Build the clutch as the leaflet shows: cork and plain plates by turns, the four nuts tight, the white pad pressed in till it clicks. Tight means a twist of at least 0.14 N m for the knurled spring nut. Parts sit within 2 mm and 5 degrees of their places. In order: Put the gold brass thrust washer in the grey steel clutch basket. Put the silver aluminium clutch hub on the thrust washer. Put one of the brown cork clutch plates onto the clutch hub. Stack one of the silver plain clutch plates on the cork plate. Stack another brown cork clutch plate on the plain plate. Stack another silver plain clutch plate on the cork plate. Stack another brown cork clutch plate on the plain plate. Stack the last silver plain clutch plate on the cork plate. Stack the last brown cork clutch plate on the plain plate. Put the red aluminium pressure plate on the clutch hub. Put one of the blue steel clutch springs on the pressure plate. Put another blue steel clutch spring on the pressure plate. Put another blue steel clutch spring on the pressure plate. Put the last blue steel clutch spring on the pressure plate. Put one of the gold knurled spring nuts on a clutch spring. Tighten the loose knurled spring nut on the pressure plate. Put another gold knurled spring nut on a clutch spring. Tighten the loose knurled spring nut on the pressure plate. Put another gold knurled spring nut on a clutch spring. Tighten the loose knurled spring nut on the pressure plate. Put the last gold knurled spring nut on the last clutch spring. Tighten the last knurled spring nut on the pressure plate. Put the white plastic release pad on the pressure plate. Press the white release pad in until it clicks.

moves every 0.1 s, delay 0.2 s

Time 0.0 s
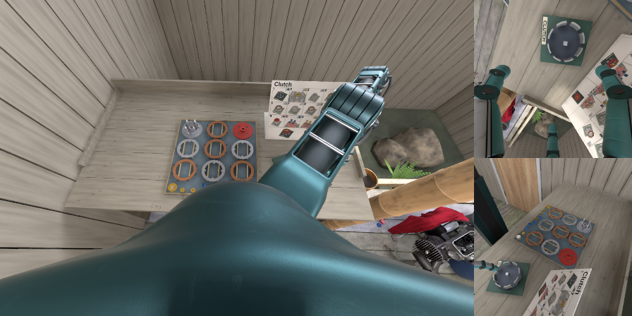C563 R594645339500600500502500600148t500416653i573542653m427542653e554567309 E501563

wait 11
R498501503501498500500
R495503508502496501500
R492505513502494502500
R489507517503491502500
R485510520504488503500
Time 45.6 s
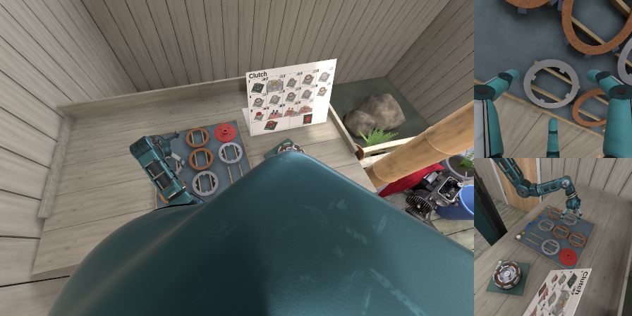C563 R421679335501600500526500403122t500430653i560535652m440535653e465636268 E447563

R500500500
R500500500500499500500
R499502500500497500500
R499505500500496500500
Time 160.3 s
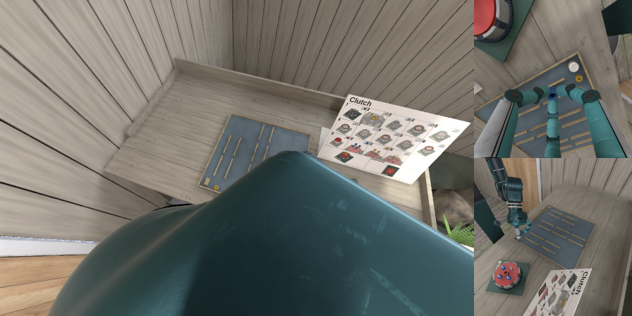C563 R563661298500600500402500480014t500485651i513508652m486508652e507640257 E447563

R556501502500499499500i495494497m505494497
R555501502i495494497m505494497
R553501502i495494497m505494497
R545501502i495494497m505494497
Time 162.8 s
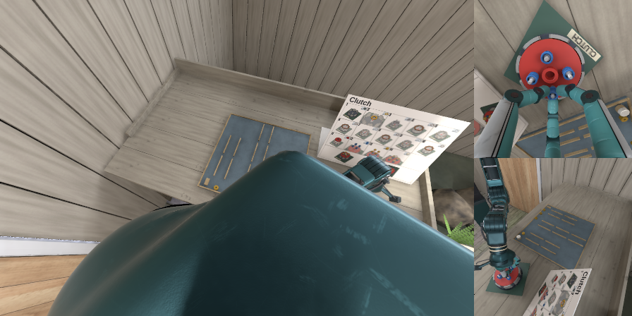C563 R609670300500600500402500480015t500485652i513508653m486508652e535625265 E447563

Rt500498500i502501500m498501500
Rt500497500i503502500m497502500
Rt500497500i504502500
Rt500497500
hold
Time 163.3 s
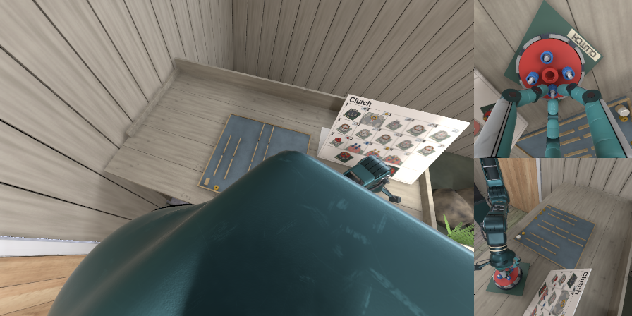C563 R609670300500600500402500480020t500482652i516509653m484509652e535625265 E447563

hold
R499493500
R498482500500499500500
R493478501500498500500
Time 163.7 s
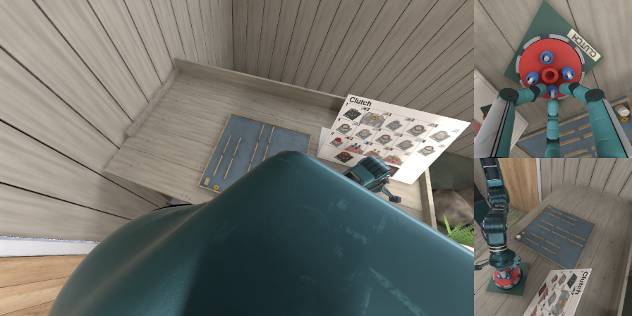C563 R608670300500600500402500480026t500479652i519511653m482510652e535625265 E447563

R485482501500496500500m499501501
R472491502500494500500
R458499503500492500500
R449504504500491501500
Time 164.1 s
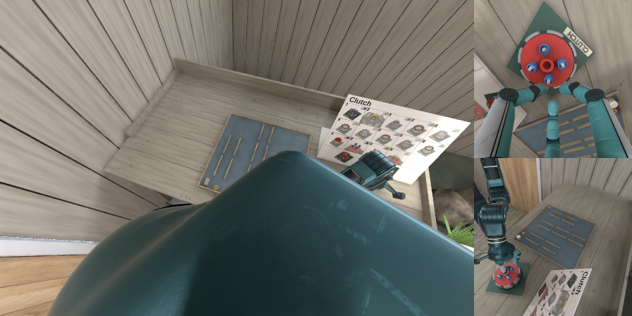C563 R604662300501600500403501475026t500479652i519511653m481511653e533626265 E447563

R446505504500491501500
R446506504500491501500
R446506504500491501500
R446506504500490501500
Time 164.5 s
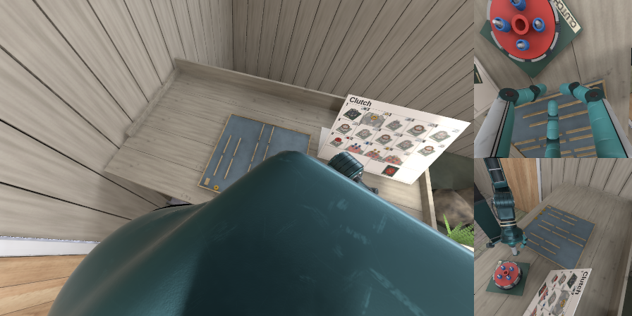C563 R582663302501600500407501463027t500479652i519511653m481511653e520635261 E447563

R446506504500489501500
R446506504499489501500
R446506504500488501500
R446506504500486501500
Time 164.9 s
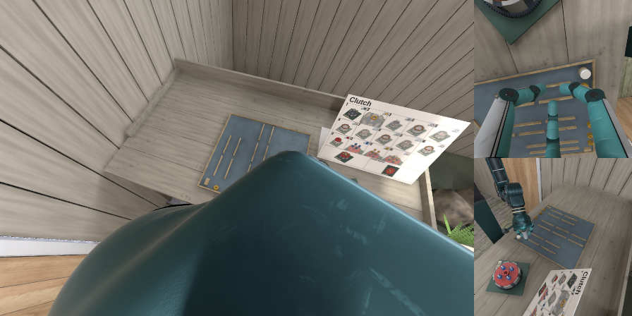C563 R558665304501600500414501449027t500479652i519511653m481511653e505641255 E447563

R446506504500485501500
R446505504500484501500
R446505505500485501500
R446506505500486501500
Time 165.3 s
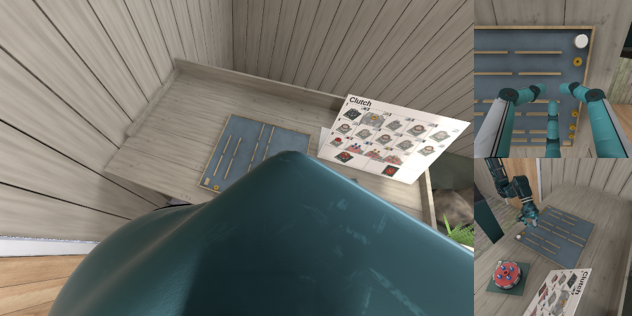C563 R535668305501600500427501432027t500479652i519511653m481511653e493644246 E447563

R446506505500487501500
R446506505500488501500
R446505505501488501500
R446506505501488501500
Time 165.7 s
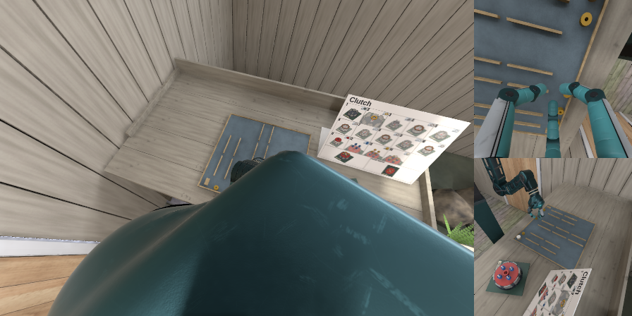C563 R511670307501600500442500418027t500479652i519511653m481511653e487644238 E447563

R446506505500488501500
R449507504500489501500
R455508504500490501500
R467512504500492501500
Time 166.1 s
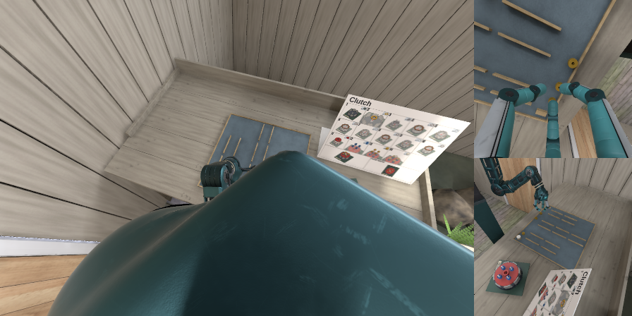C563 R488672309501600500458501409027t500479652i519511653m481511653e488644234 E447563

R481516503500494501500
R491513501
R497506500500499501500
hold
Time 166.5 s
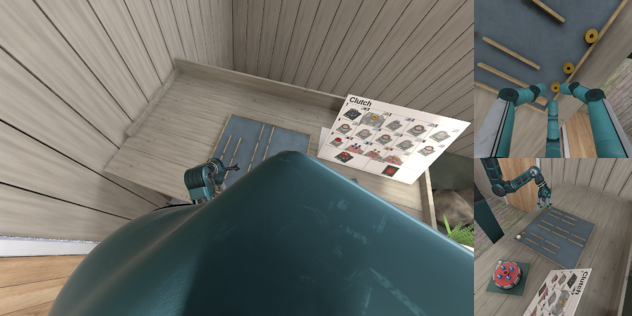C563 R476678310501600500468500405027t500479652i519511653m481511653e489644235 E447563

hold
R500501500
R500508501
R500516501
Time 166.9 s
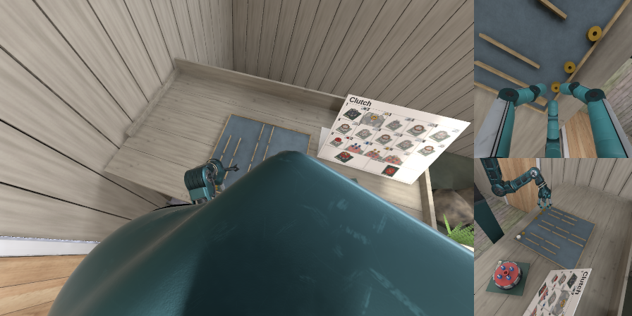C563 R476679310500600500469500405027t500479652i519511653m481511653e489644235 E447563

R501518500
R501516500
R500509500
hold
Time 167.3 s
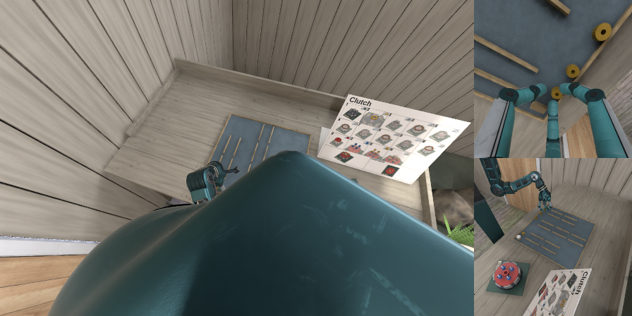C563 R476685310500600500469500405027t500479652i519511653m481511653e490644233 E447563

hold
Rt500504501i495497500m505497500
hold
R500502500t500504501i495497500m505497500
R500502500t500506500i500500499m501500499
